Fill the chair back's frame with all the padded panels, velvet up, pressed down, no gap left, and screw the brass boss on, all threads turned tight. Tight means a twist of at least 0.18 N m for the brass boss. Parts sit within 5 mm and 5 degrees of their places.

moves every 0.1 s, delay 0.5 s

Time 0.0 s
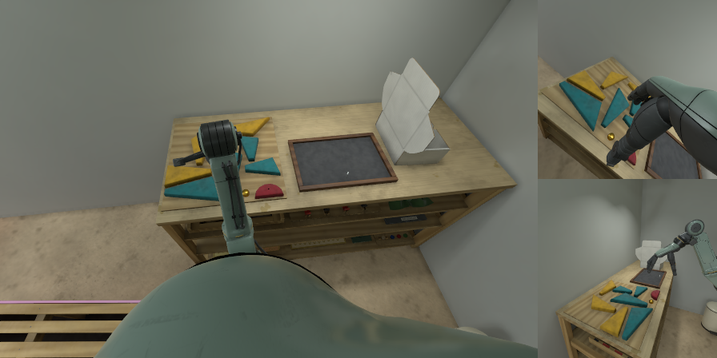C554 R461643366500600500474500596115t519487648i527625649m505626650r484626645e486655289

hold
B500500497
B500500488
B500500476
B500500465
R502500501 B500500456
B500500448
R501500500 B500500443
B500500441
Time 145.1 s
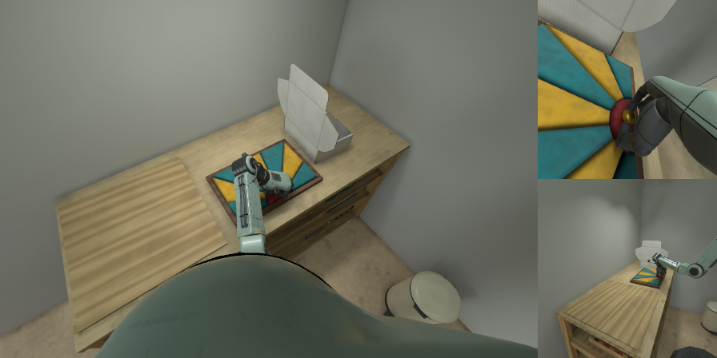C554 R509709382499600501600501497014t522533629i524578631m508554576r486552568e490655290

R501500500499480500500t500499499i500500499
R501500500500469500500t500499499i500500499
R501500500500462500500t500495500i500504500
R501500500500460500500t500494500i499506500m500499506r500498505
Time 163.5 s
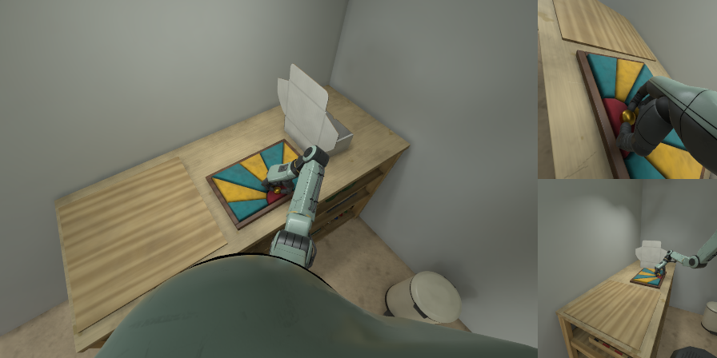C554 R509709384500600500413500549013t522533629i524578630m508553577r486550568e512652294

R500501499500532500500
R500501499500531500500
R500501499500531499500
R500501499500530499500
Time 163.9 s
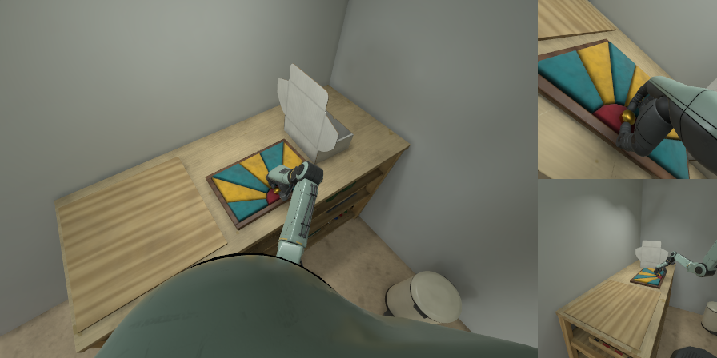C554 R509709384500600500448500585014t522533629i524578630m508554576r486552568e506660279

R499501499500529499500
R499501499500529500500
R499501499500529500500
R499501499500530499500
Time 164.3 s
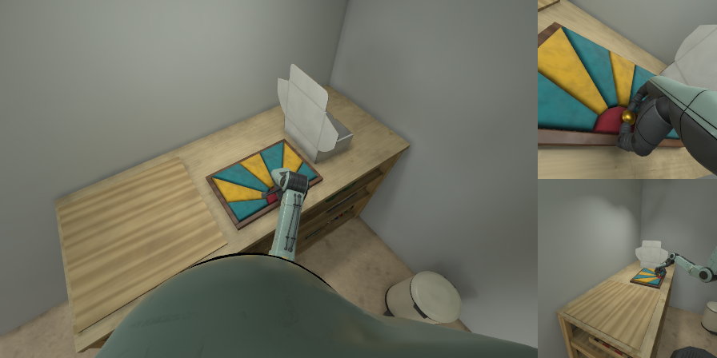C554 R510709384500600500493500600014t522533629i524578630m508554576r486552568e501662270

R499501499500531499500
R499501499500531500500
R499501499499533500500
R499501499499534500500
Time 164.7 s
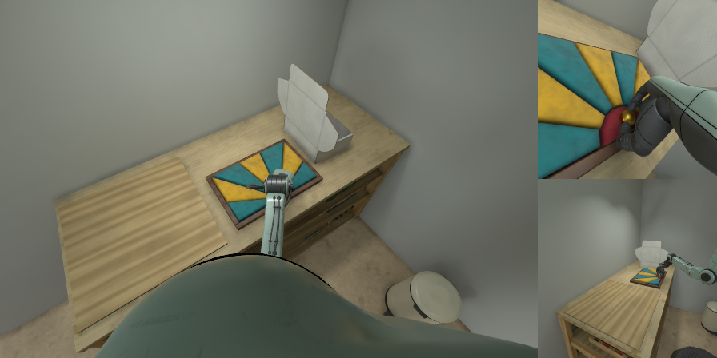C554 R509709383499600500537500593014t522533629i524578630m508554576r486552568e498663268

R499501499499536499500
R499501500499538499500
R499501500499540500500
R499501500499541500500
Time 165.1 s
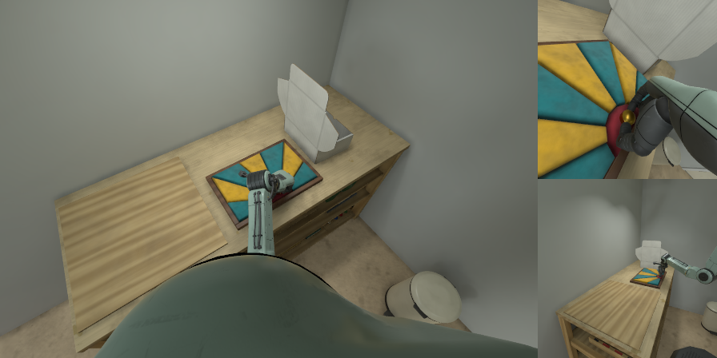C554 R509709383499600500576500565014t522533629i524578630m508554576r486552568e495661274

R499501500499539500500t501509497i501489496
R499500500499524500500t500504499i500496499
R500500500499507500500t500499500i501500500
R500500499500494500500i500501500
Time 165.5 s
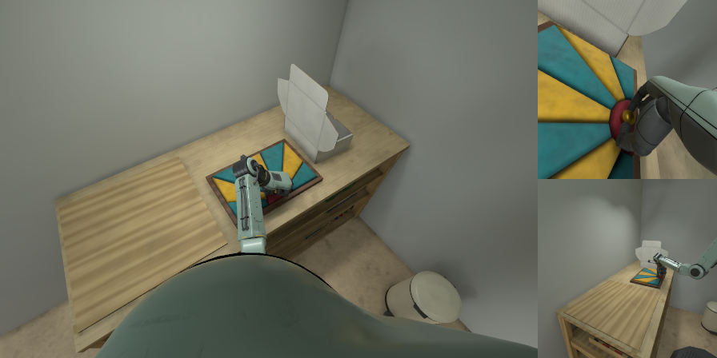C554 R509709383500600501599500513014t522533629i524578630m508554576r486552568e491656289

R500501499500486500500t500499500
R501501500500475501500t500499500i500501500
R501501501500464501500t500497500i500502500
R501500500500460500500t500494500i500506500m500499503r500499503
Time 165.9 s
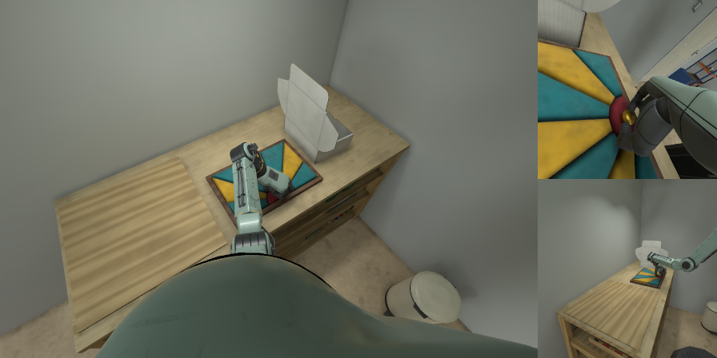C554 R509709382500600500597500476015t522533629i523579631m508554576r486552568e489649300

R501500500501460500500i499506500m500498508r500498506
R501501501501462500500t500499500i499505500m500498509r500499506
R501500501501464500500i499502500m500500508r500499506
R501500501501466500500m500500505r500499506
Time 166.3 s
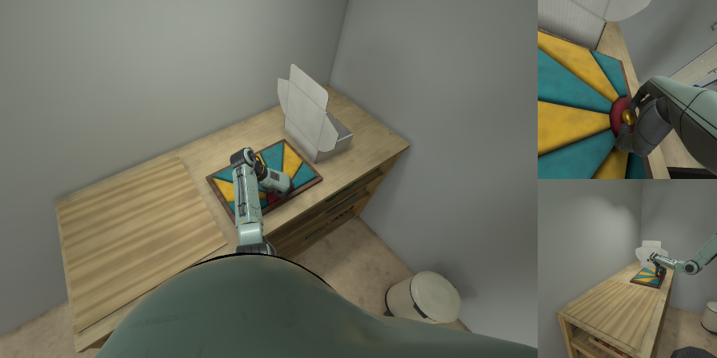C554 R509709382500600499599501513018t522531629i523580630m508554576r486552568e491655289

R501500501501468500500m500500503r500498505
R500500501501470501500i500499500m500500502
R500501501500471501500
R500500501500471500500
